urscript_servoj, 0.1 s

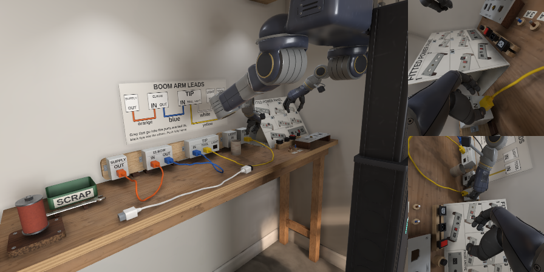R joints 106 95 -95 116 97 -38 -48, 411 -407 1094, 33 -34 -88, 71 71 0, 38, tips 15 21 124, 24 73 125, 6 73 125, -10 40 66, -21 39 59. L joints -13 68 -75 50 63 -40 -36, 565 -228 979, 44 -3 -90, -2 100 -5, 37, tips 15 -21 124, 24 -73 126, 6 -73 125, -10 -40 66, -21 -39 59. Torso joints 673. Base. Camera -287 755 1250, 78 -59 -21, -61 -79 -6
servoj([1.8536, 1.6625, -1.6648, 2.0199, 1.6844, -0.6588, -0.8308]) # right
rq_move(155) # right
set_thumb([0.015, 0.021, 0.124]) # right
set_index([0.024, 0.073, 0.125]) # right
set_middle([0.006, 0.073, 0.125]) # right
set_ring([-0.010, 0.040, 0.066]) # right
set_little([-0.021, 0.039, 0.059]) # right
servoj([-0.2283, 1.1865, -1.3107, 0.8747, 1.0954, -0.7016, -0.6238]) # left
rq_move(155) # left
set_thumb([0.015, -0.021, 0.124]) # left
set_index([0.024, -0.073, 0.126]) # left
set_middle([0.006, -0.073, 0.125]) # left
set_ring([-0.010, -0.040, 0.066]) # left
set_little([-0.021, -0.039, 0.059]) # left
set_torso([0.673])
set_base([0.000, 0.000, 0.0000])

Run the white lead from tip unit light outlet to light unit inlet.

servoj([1.8503, 1.6668, -1.6646, 2.0263, 1.6769, -0.6567, -0.8159]) # right
rq_move(154) # right
set_middle([0.007, 0.074, 0.125]) # right
set_little([-0.021, 0.039, 0.060]) # right
servoj([-0.1956, 1.1894, -1.2935, 0.9787, 1.0284, -0.7670, -0.5432]) # left
rq_move(156) # left
set_thumb([0.015, -0.020, 0.124]) # left
set_index([0.023, -0.073, 0.126]) # left
set_base([0.000, 0.000, 0.0001])
